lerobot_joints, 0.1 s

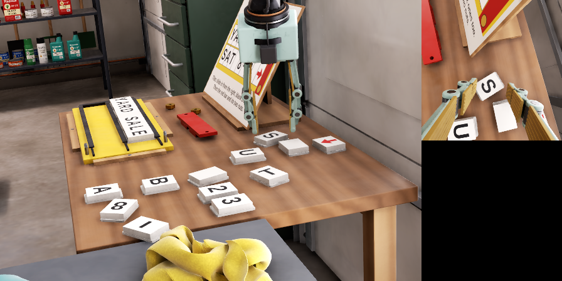R joints 7 59 69 21 50 -90, 1029 -39 53, 9 26 -96, 94 -34 0, 69. Torso joints 69. Camera 587 -1341 456, 21 93 -30, 96 -25 -9
{"j1.pos": 7.4, "j2.pos": 59.5, "j3.pos": 69.4, "j4.pos": 20.5, "j5.pos": 49.7, "j6.pos": -90.4, "grip.pos": 39, "t1.pos": 68.7}

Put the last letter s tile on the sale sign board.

{"j1.pos": 5.2, "j2.pos": 58.3, "j3.pos": 71.3, "j4.pos": 13.1, "j5.pos": 46.1, "j6.pos": -69.8, "grip.pos": 39, "t1.pos": 68.7}
